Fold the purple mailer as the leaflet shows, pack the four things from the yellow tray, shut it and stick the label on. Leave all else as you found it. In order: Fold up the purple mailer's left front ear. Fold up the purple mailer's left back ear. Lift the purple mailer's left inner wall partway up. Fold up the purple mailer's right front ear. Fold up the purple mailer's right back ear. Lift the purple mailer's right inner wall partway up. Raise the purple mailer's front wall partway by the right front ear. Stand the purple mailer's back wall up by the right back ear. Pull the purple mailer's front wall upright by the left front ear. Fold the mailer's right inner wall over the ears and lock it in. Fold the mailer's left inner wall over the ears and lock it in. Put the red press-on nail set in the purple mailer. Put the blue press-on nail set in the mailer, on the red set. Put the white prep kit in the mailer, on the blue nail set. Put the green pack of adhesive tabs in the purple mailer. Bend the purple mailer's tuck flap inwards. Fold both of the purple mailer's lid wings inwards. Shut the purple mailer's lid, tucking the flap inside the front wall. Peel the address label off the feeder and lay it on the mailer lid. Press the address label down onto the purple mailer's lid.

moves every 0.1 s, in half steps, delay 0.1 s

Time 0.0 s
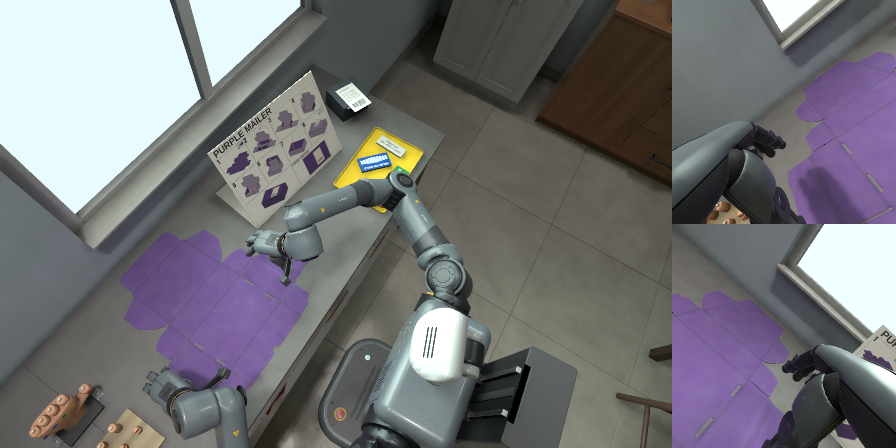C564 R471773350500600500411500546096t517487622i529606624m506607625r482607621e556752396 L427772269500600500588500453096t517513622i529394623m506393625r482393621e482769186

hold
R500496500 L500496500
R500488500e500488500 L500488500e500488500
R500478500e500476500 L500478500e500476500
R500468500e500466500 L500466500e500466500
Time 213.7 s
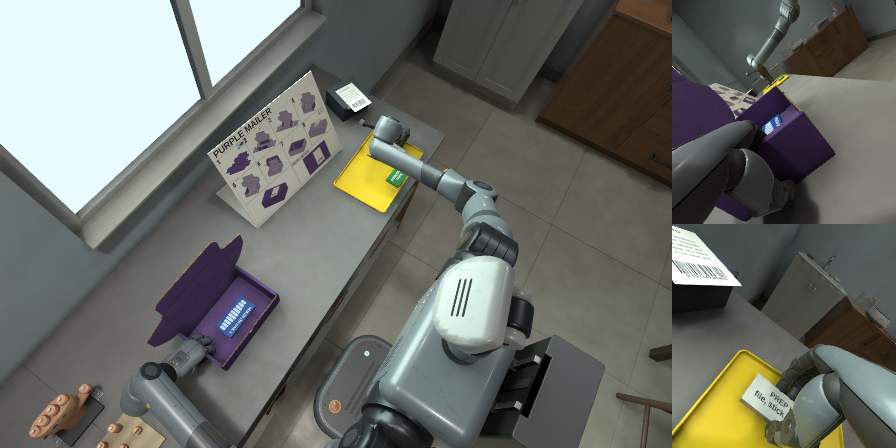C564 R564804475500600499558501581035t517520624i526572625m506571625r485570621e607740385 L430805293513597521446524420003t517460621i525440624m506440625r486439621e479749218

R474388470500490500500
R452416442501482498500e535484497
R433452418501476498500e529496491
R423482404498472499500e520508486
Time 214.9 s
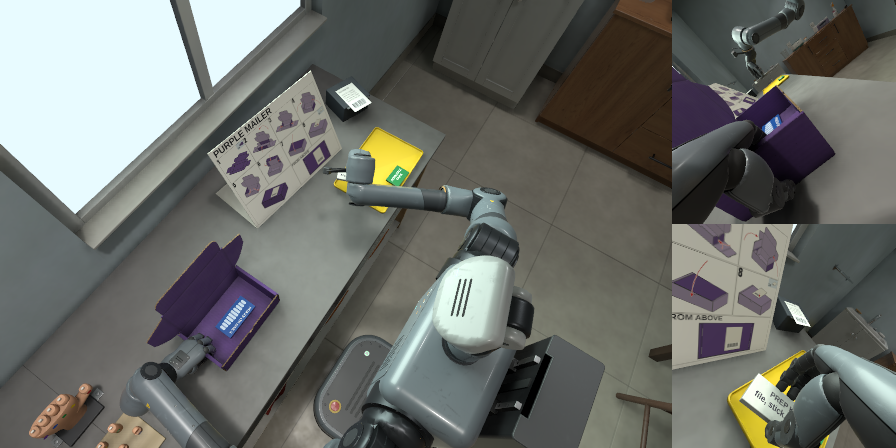C564 R524781421500600500508500600035t517520623i526572625m506572625r485570621e610744381 L430805293513597521446524420003t517460621i525440624m506440625r486439621e479748218

R418498398500468500500
R419500396498470499500e447518501
R419500396498470499500e439518500
R418498398497470501500e434518495
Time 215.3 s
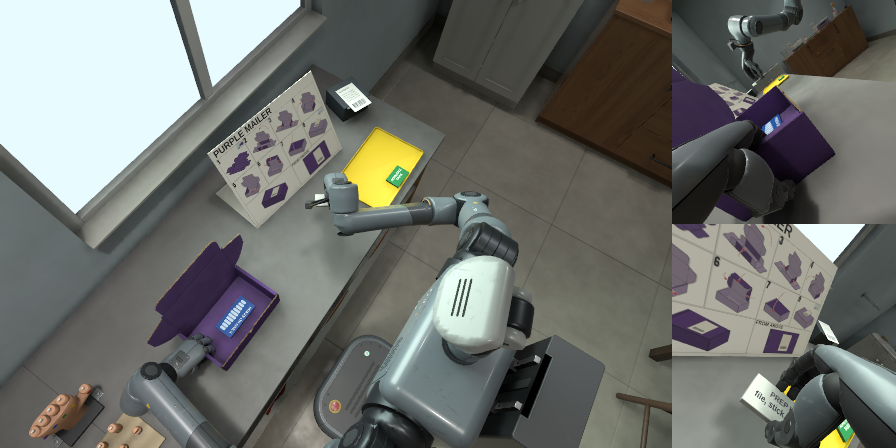C564 R507780398501600501484500599035t517520623i526572625m506572625r485570621e598748381 L430805293513597520446524420003t517460621i525440624m506440625r486439621e479749218

R418498398497470501500e429518491
R419500396498470499500e426516488
R419500396500470500500e423514484
R418500398500470500500e420510479
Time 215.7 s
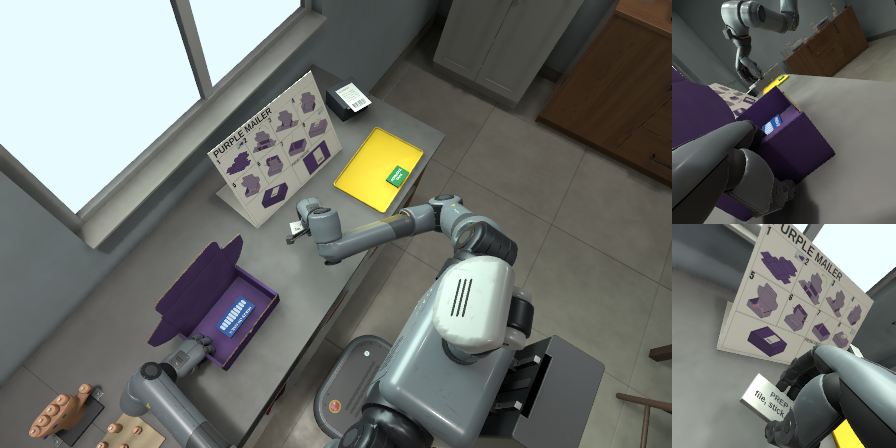C564 R490779375501600500463500593035t517520623i526572625m506572625r485570621e582752378 L430805293513597520446524420003t517460621i525440624m506440625r486439621e479749218

R418500398498470499500e420506475
R418498398497470501500e420502473
R419498396497470501500e420498469
R419500396498470499500e421494465
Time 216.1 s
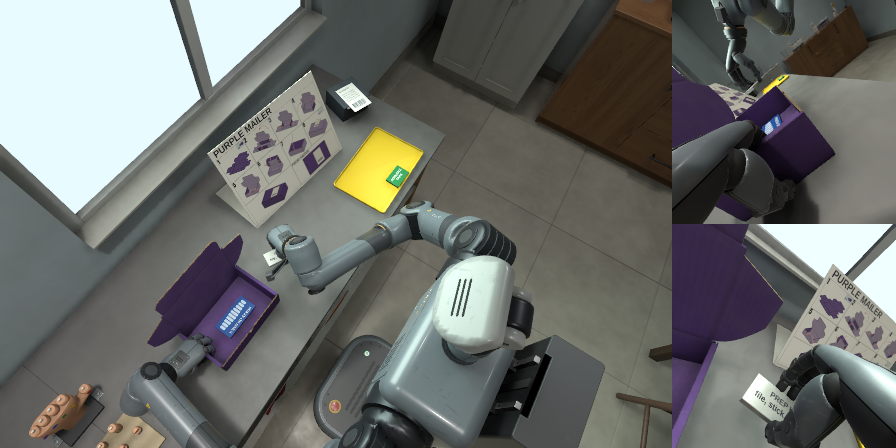C564 R473778353500600500442500582035t517520623i526572625m506572625r485570621e563752372 L430805293513597521446524420003t517460621i525440624m506440625r486439621e479749218

R419500396500468500500t502511498e422488461
R420498399499470502500e424484457
R420502399497470501500e428482452
R423514404498472499500e435482450
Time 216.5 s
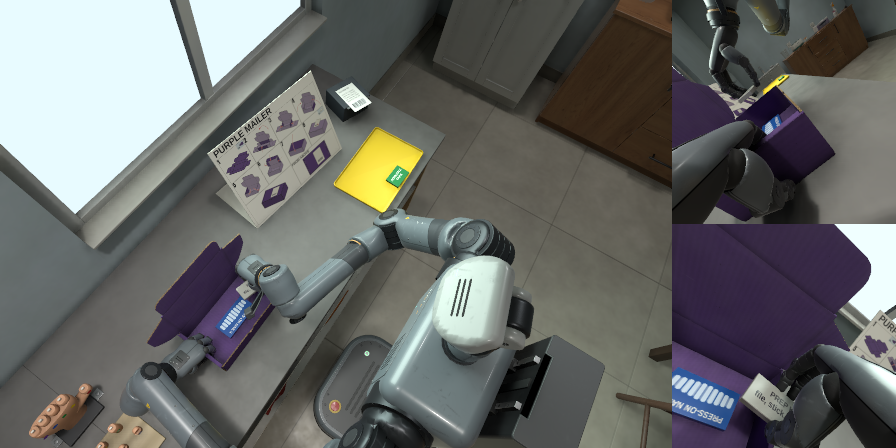C564 R457778330500600501425500566035t517520623i526572625m506572625r485570621e546749362 L430805293513597521446524420003t517460621i525440624m506440625r486439621e479749218

R440552427498478499500e460492457
R462590456497486501500e488506468
R480594483e505512480
R494574498499498502500
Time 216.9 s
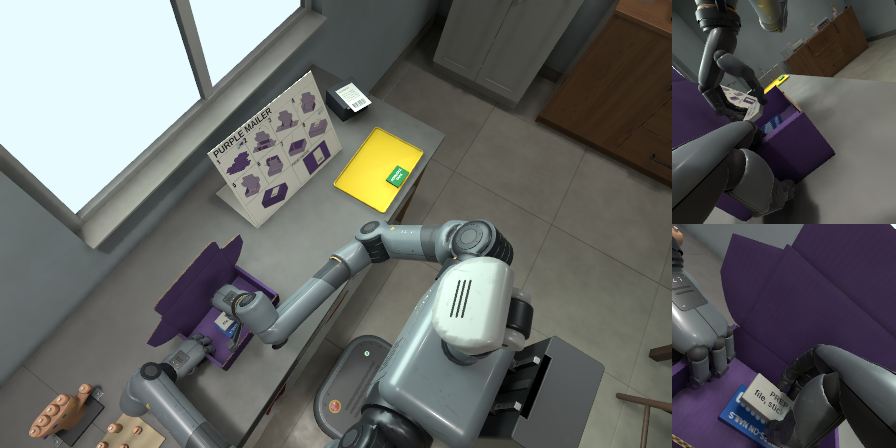C564 R446791315501600501416500555035t518520623i526572625m506572625r485570621e541748354 L430805293513597521446525420003t517460621i525440624m506440625r486439621e479749218

R499542502
hold
R497504503
hold
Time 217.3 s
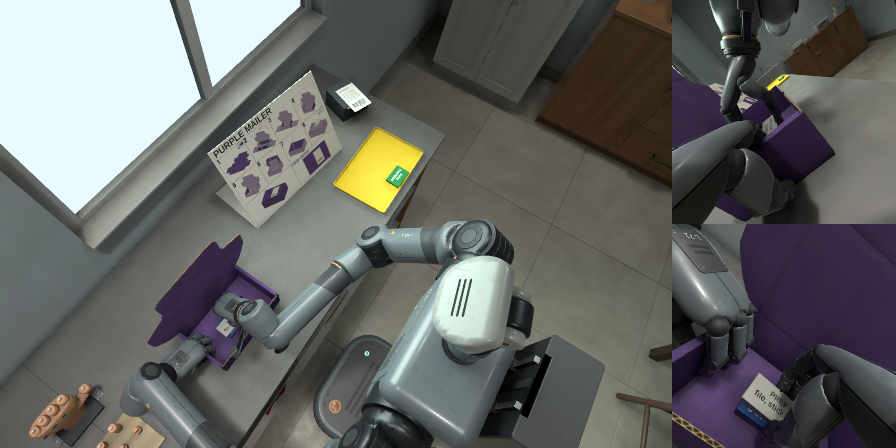C564 R446798315500600501416500554035t518520623i526572625m506572625r485570621e542749354 L430805293513597521446525420003t517460621i525440624m506440625r486439621e479749218

R497504503
R497506501t500511498
R497510501
R497512501
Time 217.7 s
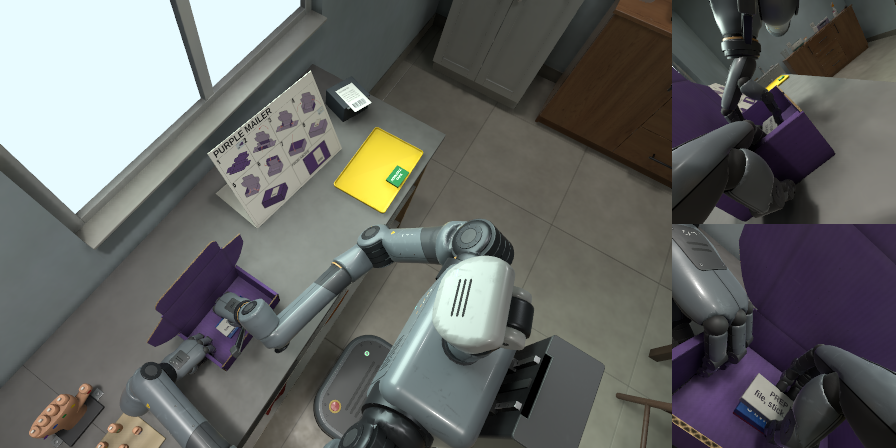C564 R446798315500600501416500554035t517520623i526572625m506572625r485570621e542750353 L430805293513597520446524420003t517460621i525440624m506440625r486439621e479749218

R497512501
R497500501
hold
R496502501
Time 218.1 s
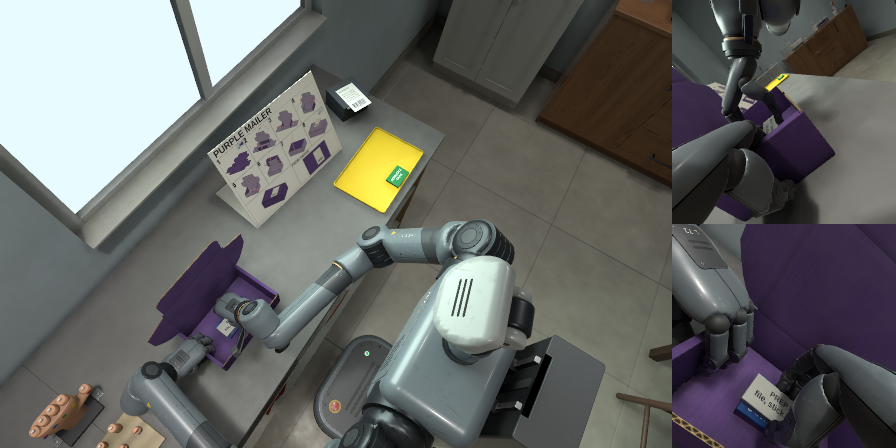C564 R446798315500600501416500554035t517520623i526572625m506571625r485570621e542750354 L430805293513597520446524419003t517460621i525440624m506440625r486439621e479749218

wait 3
Rt500507499i500496499m500498499
Rt500501500i500499500m500499500r500499500
Rt500499500i500501500m500501500r500501500
Rt500499500i500502500m500502500r500502500
Rt500498500i500502500m500503500r500503500
Rt500498500i500503500m500503500r500503500
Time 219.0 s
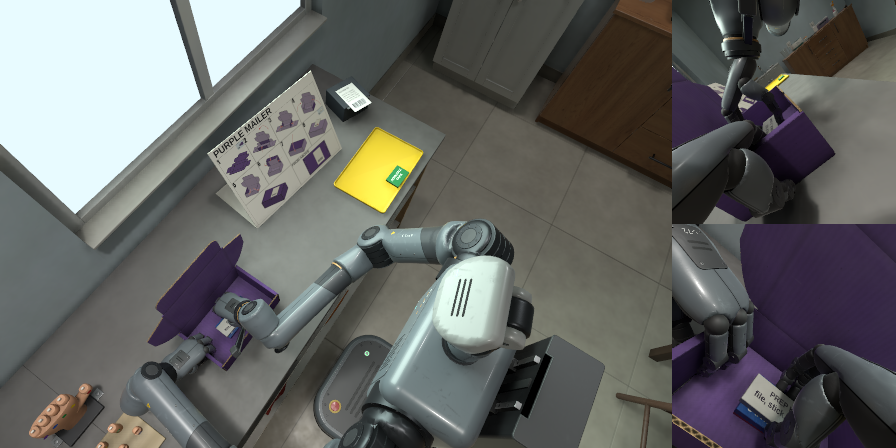C564 R446798315500600500416500554040t517517624i526574625m506574625r485572621e542750353 L430805293513597520446524419003t517460621i525440624m506440625r486439621e479749218

Rt500493500i501509500m500508500r499509500
Rt500489500i502516500m500512500r499513500
Rt500484500i502517500m500515500r498518500
Rt500483500i502516500m500519500r498518500
Rt500486500i501512500m500515500r499515500
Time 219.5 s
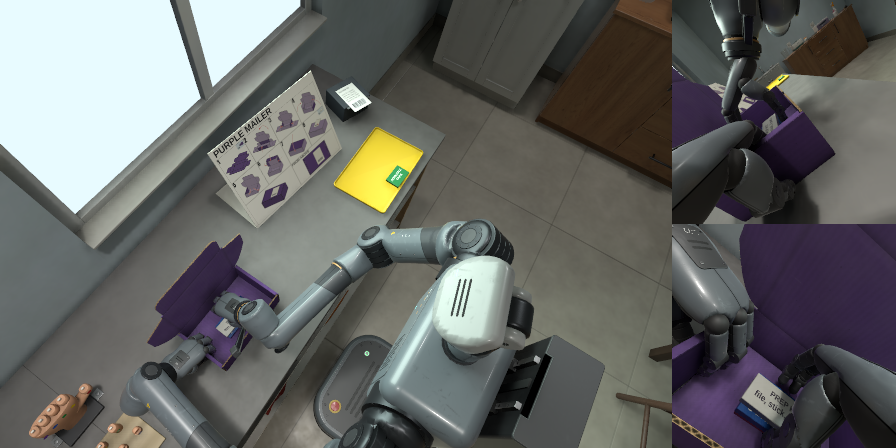C564 R446798315500600500416500554068t517504624i528591625m506588625r484588621e542750353 L430805293513597520446524420003t517460621i525440624m506440625r486439621e479749218

hold
hold
hold
hold
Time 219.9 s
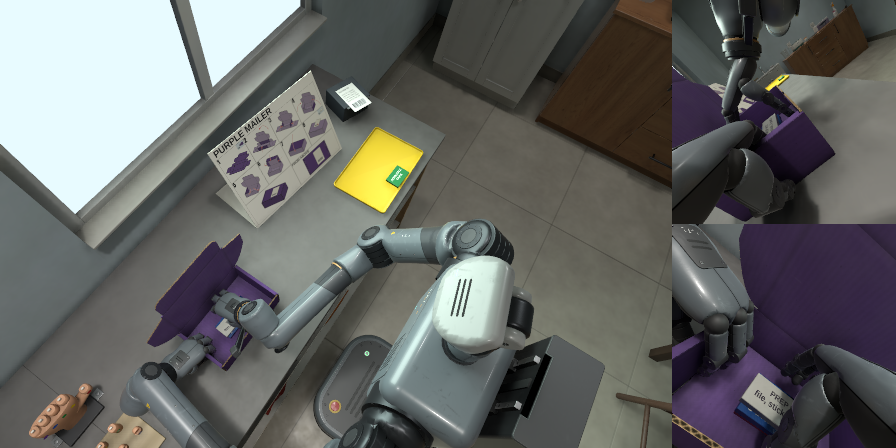C564 R446798315500600500416500554090t517493624i528600625m506600625r483600621e542750353 L430805293513597521446524420003t517460621i525440624m506440625r486439621e479749218

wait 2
R498500499
R497478501
R497430501
R510400514500496500500
R537412540500486500500e528490560
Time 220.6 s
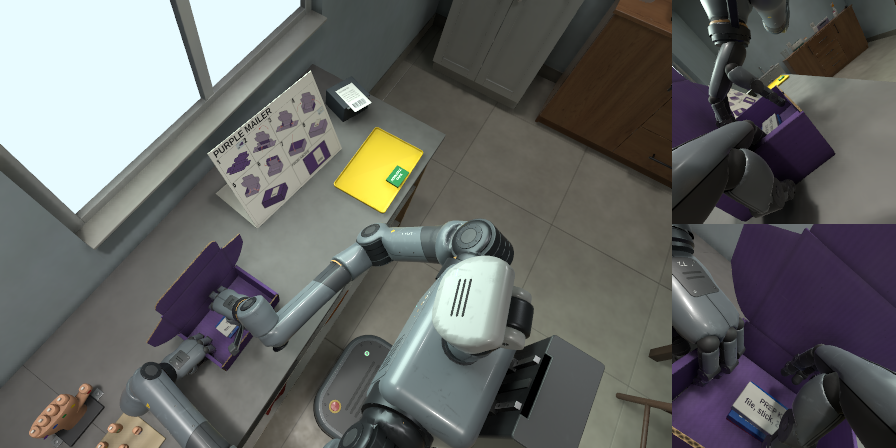C564 R447785316499600500416499553090t517493624i528600625m506600625r483600621e542748356 L430805293513597521446525420003t517460621i525440624m506440625r486439621e479749218

R562446567499478497500e562498584
R579478586499472497500e593502593
R587500593501468498500e614496594
R589508593501466498500e625484587
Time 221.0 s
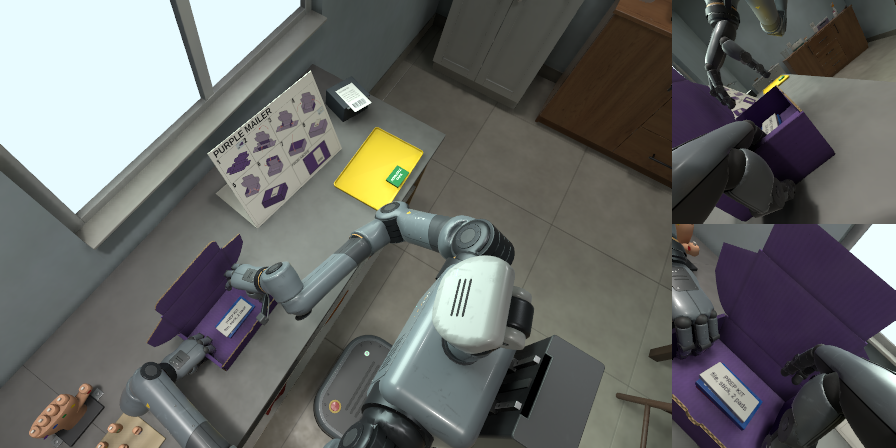C564 R463778333499600500407499536090t517493624i528600625m506600625r483600621e560748375 L430805293513597521446524420003t517460621i525440624m506440625r486439621e479748218

R589508593501468498500e630470578
R589508593499468497500e633454568
R589506593499468497500e632436560
R587506593500468500500e627416549
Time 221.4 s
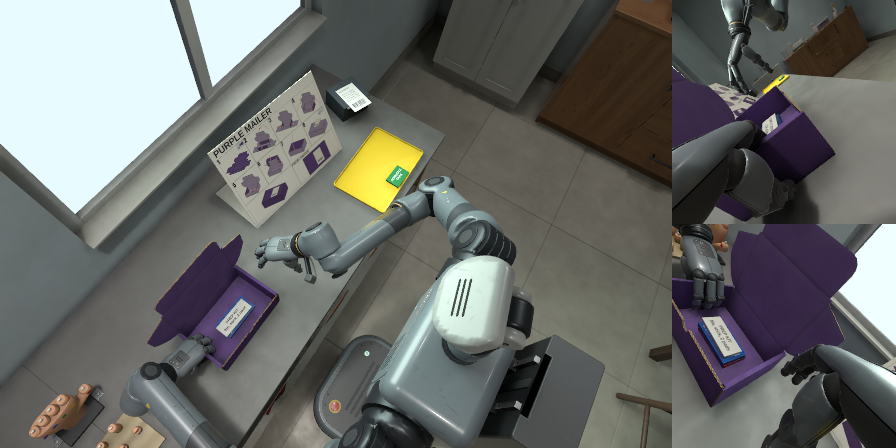C564 R483779353500600500401500512090t517493624i528600625m506600625r483600621e588738391 L430805293513597521446525420003t517460621i525440624m506440625r486439621e479749218

R587506593500468500500
R587506593499468497500
R587506593499468497500
R585506592501468498500
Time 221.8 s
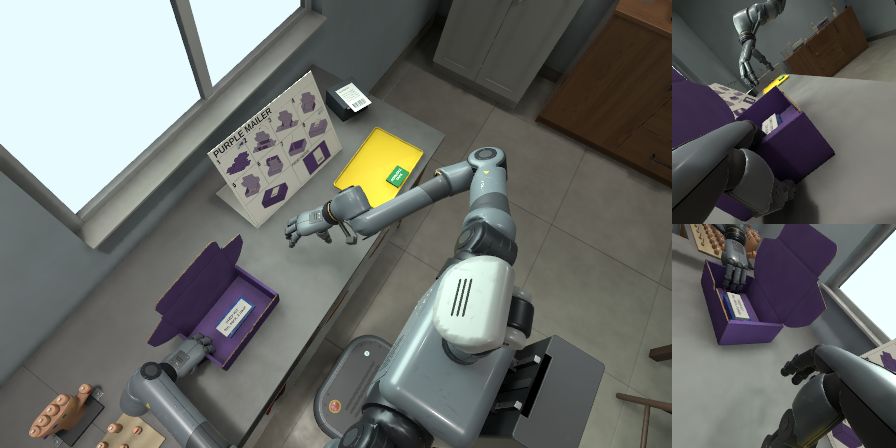C564 R503780373500600500401500487090t517493624i528600625m506600625r483600621e612713397 L430805293513597521446524420003t517460621i525440624m506440625r486439621e479749218

R584506590501470498500
R575504583500474500500
R568504578498476499500
R568504578499474497500
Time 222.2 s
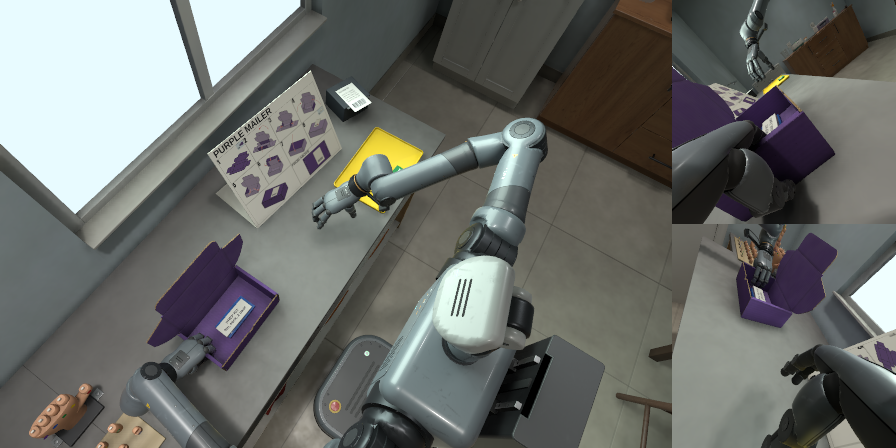C564 R520781391499600500406499467090t517493624i528600625m506600625r483600621e619688395 L430805293513597521446525420003t517460621i525440624m506440625r486439621e479749218

R572502579501472498500
R580504582499470497500
R585504586499468497500
R585504590498466499500
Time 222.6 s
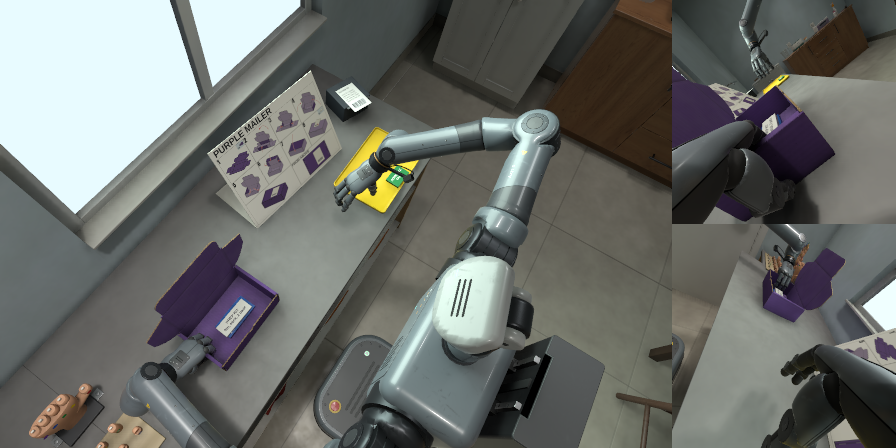C564 R537782410499600501415500447090t517493624i528600625m506600625r483600621e620682393 L430805293513597521446525420003t517460621i525440624m506440625r486439621e479749218

R587506591499466497500
R587508591497468497500
R590508590497468497500
R590514590499468497500
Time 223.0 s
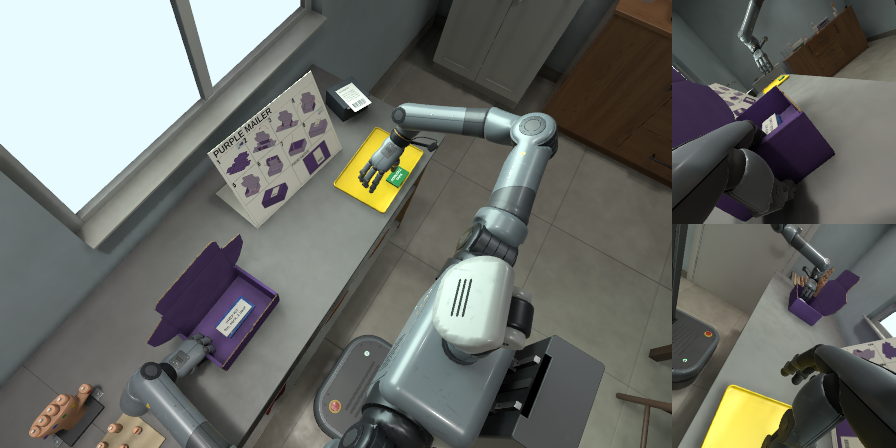C564 R557782430499600500430499428090t517493624i528600625m506600625r483600621e620688395 L430805293513597521446524420003t517460621i525440624m506440625r486439621e479749218

R587526587499468497500
R565544564499476497500
R532560530499488496500
R509552505
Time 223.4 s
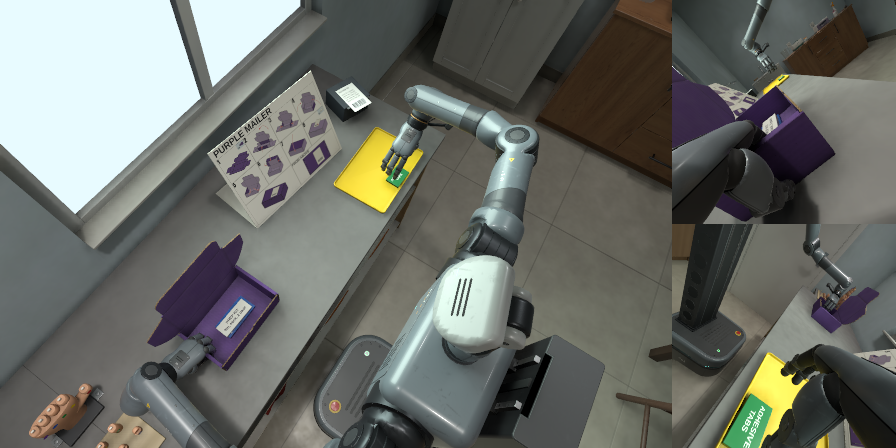C564 R570790444499600500443499418090t517493624i528600625m506600625r483600621e616702397 L430805293513597520446524420003t517460621i525440624m506440625r486439621e479749218

R501526498499498496500
R498508499
hold
hold
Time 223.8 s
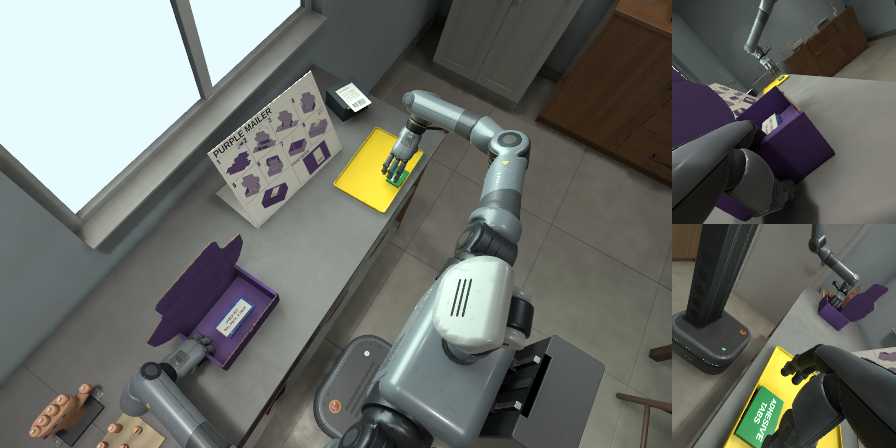C564 R571793444500600500444500417090t517493624i528600625m506600625r483600621e615705397 L430805293513597521446524420003t517460621i525440624m506440625r486439621e479749218

hold
R499526497t500502500i500498500m500499500r500499500
R501550496t500503501i500499500
R501552498t500501500
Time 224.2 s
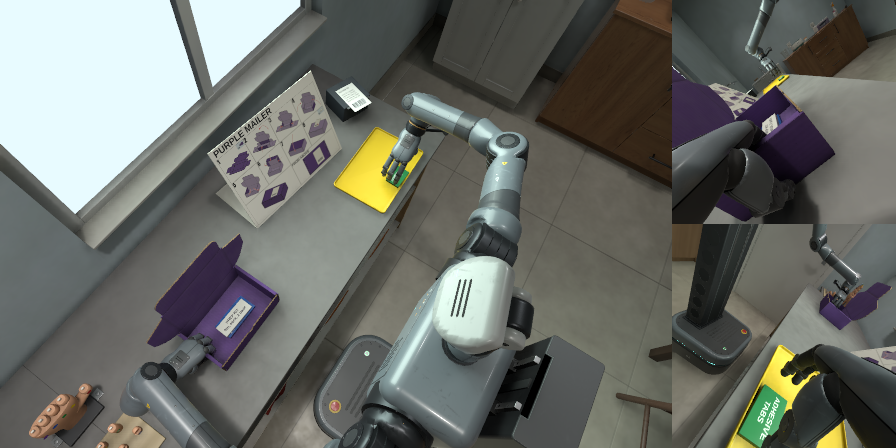C564 R571799443500600499444500417087t517495624i528599625m506600625r483599621e613708397 L430805293513597521446525420003t517460621i525440624m506440625r486439621e479749218

R499536502t500502500i500499500
R498518499t500506501i500497501m500498500
Rt500499500i500501500m500499500
Ri500501500
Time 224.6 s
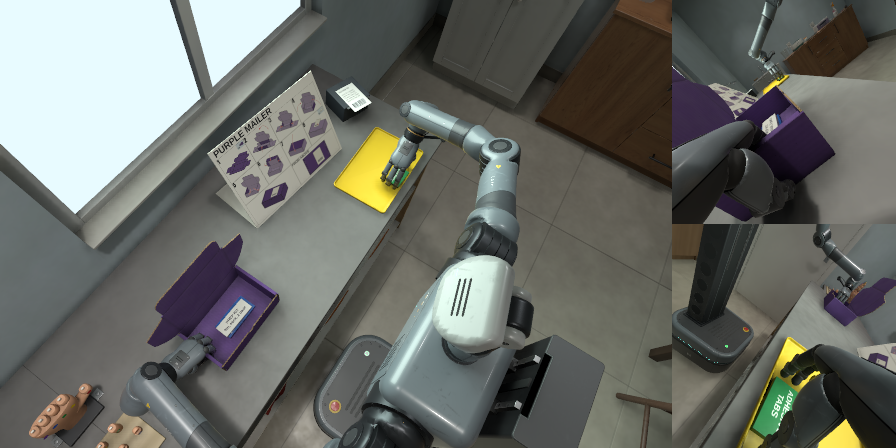C564 R571804443500600499444500417083t517498625i528597626m506598625r483599621e612712397 L430805293513597521446524420003t517460621i525440624m506440625r486439621e479749218

Ri500501499
Rt500499499
R497504501
R497508501
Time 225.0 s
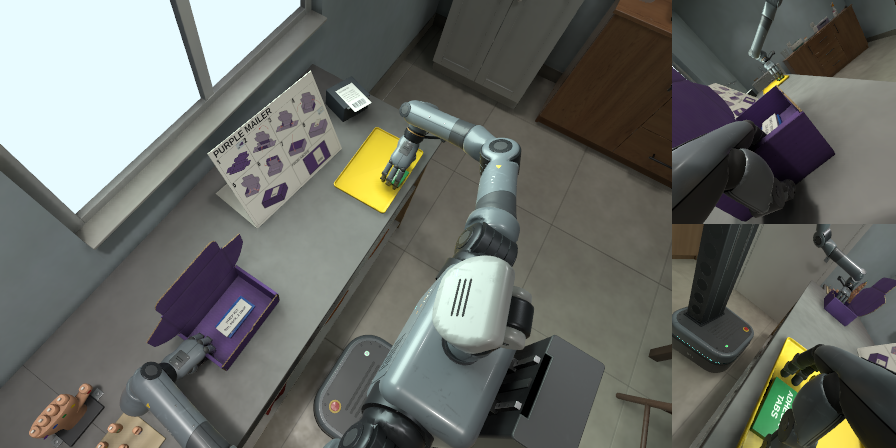C564 R572804443500600500444500417086t517495624i528598625m506598625r483599621e612712397 L430805293513597521446524420003t517460621i525440624m506440625r486439621e479749218

R496512501
R496512501
R497500501
Rm500501500
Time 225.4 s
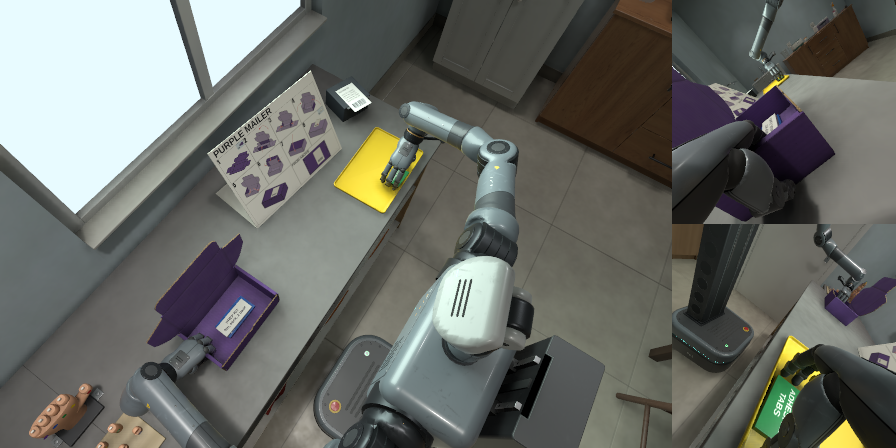C564 R571805443500600499444499417087t517495623i528598625m506598625r483599621e611713397 L430805293513597521446525420003t517460621i525440624m506440625r486439621e479749218

hold
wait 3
Rt500501500i500499500m500499500
Rt500506500i499495500m500495500r500495500
hold
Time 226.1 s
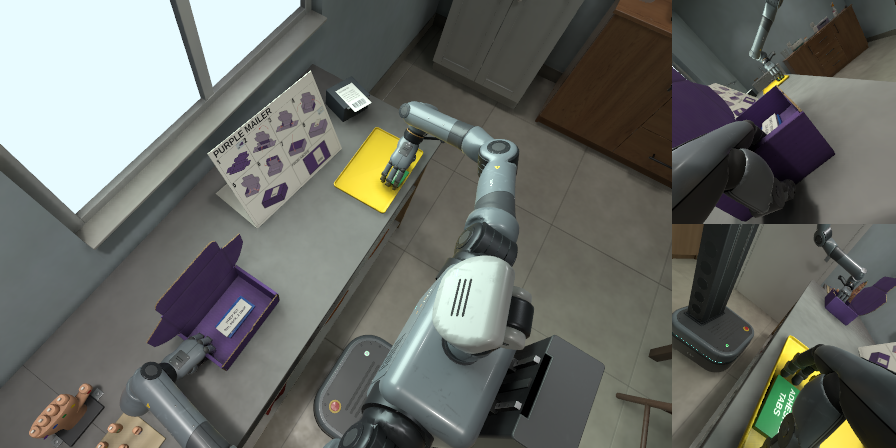C564 R571805443500600500444500417084t517497624i528597625m506598624r483598621e611713397 L430805293513597521446524420003t517460621i525440624m506440625r486439621e479749218

Rt500505500i500495500m500495500
Rt500505500i500495500m500495500r500495500
Rt500505500i500495500m500495500
Rt500505500i499495500m500495500r500495500
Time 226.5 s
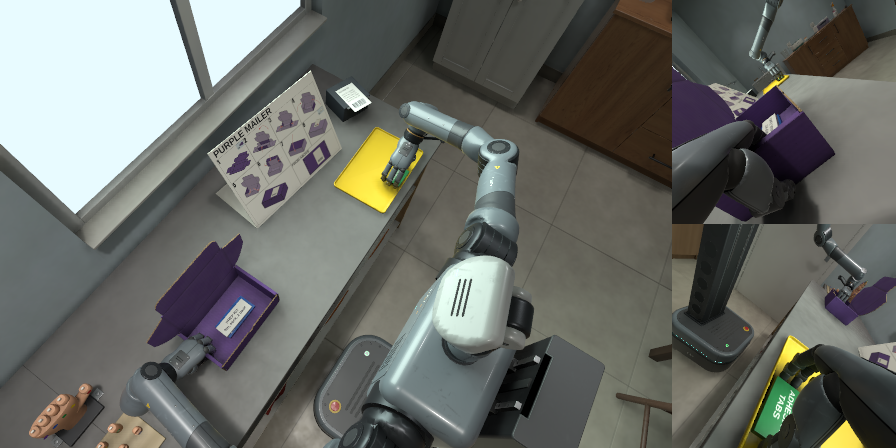C564 R571805443500600500444500417072t517502623i528591625m506592624r483592621e611713397 L430805293513597521446524420003t517460621i525440624m506440625r486439621e479749218

Rt500502500i500499500m500499500r501494500
Rt500506500i500497500m500499500
Rt500511501i500495501m500498500
Rt500513501i500494501r500499500
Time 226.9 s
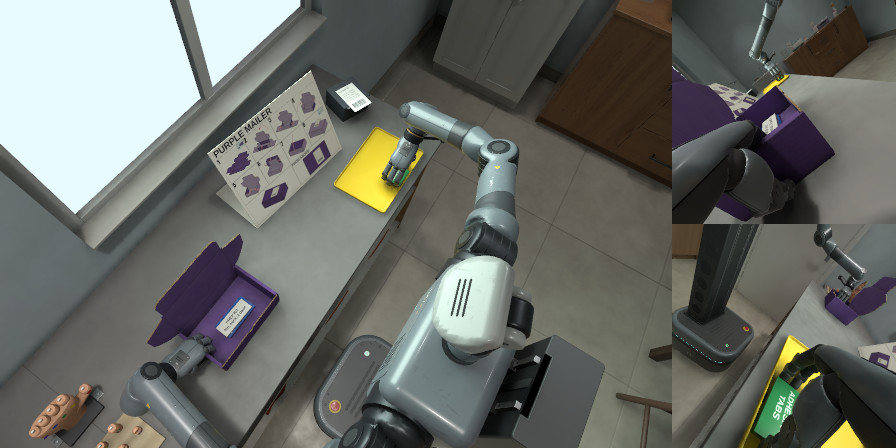C564 R571805443500600500444500417071t517503623i528590625m506591624r484588621e611713397 L430805293513597521446524420003t517460621i525440624m506440625r486439621e479749218

Rt500513500i500493500m500496500
hold
hold
Rt501512500
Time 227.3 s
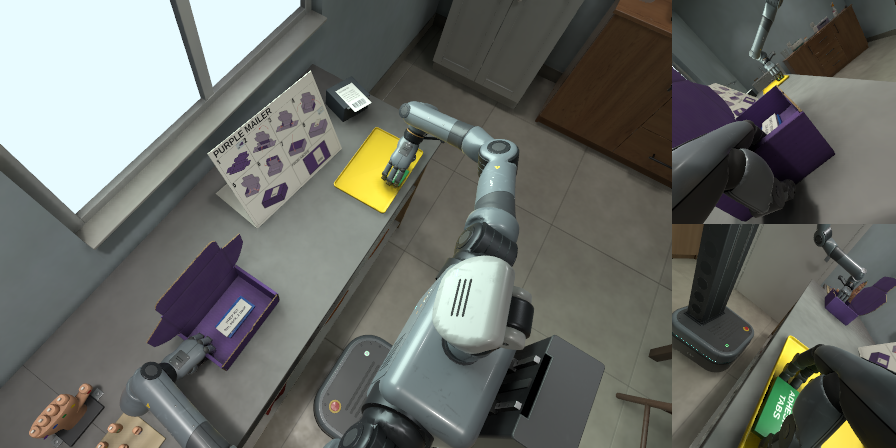C564 R571805443500600500444500417070t517504623i527590624m506591625r484588621e611713397 L430805293513597521446524420003t517460621i525440624m506440625r486439621e479749218

hold
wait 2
R496444499
R491390495
R470386471
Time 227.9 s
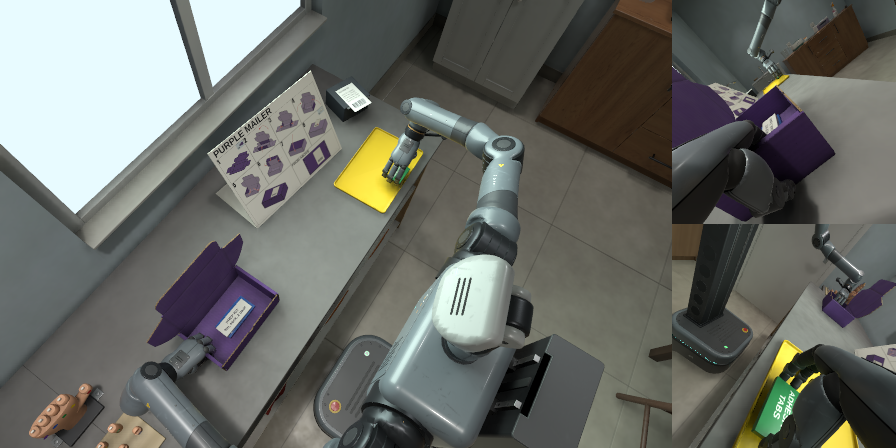C564 R571794443500600500444500417070t517504623i527590624m506591625r484588621e616704397 L430805293513597520446524420003t517460621i525440624m506440625r486439621e479749218

R443414443500500500500
R420452424
R408484412
R403498406e496482501
